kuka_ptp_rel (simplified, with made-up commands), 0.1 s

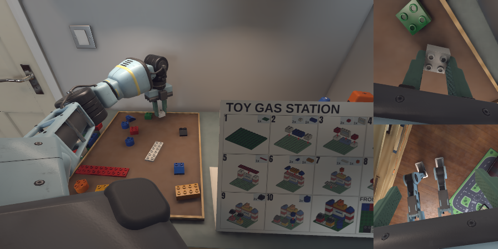R joints 139 39 -79 129 -64 98 -86, 340 -135 178, 0 0 -100, 0 -100 0, 110. L joints 96 71 -50 62 -105 102 76, 481 663 45, -1 0 -100, 100 1 -1, 30. Torso joints 365. Base. Head 53 34. Camera 182 71 424, 50 66 -57, 80 -60 0

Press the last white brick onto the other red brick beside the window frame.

L: PTP_REL {A1 -1.15, A2 3.40, A3 0.65, A4 3.18, A5 2.07, A6 0.39, A7 -1.62}
L: GRIP(0.1)
